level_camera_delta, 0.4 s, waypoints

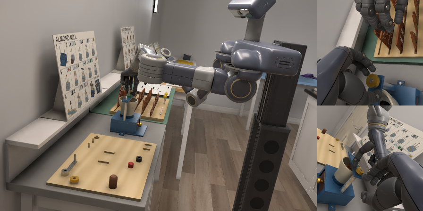R -31 333 1506, -27 85 -45, -39 -53 -75, 20, tips 15 30 124, 21 64 125, 4 64 125, -12 65 122, -28 67 109. L -87 370 1404, 0 100 0, 50 0 -86, 36, tips 15 -21 125, 24 -72 125, 6 -72 125, -10 -41 65, -22 -39 59. Base. Camera 549, 4 29 96, 99 -13 0

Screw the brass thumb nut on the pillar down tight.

R500500500500500500501t500500500i500500499m500501499r500500500l500501500 L500500500500461500499t500500500i501499500m499500500r500501500l500500500 B500500500
